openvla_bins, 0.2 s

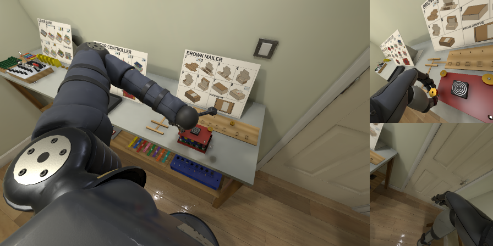R 545 276 151, 0 64 77, 62 -60 50, 96, tips 15 -12 123, 21 106 124, 4 106 125, -13 107 122, -28 104 102. L -17 23 641, -1 62 79, 34 74 -58, 18, tips 14 -31 124, 23 -64 125, 6 -65 125, -11 -43 56, -22 -42 51. Base. Head 38 50. Camera 623, 0 -64 -77

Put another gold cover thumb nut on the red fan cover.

128 128 128 128 128 128 255 128 128 128 128 128 128 128 128 128 128 128 128 128 128 128 128 131 130 128 125 130 8 128 128 128 128 128 128 128 128 128 128 128 128 128 128 128 128 128 128 128 128
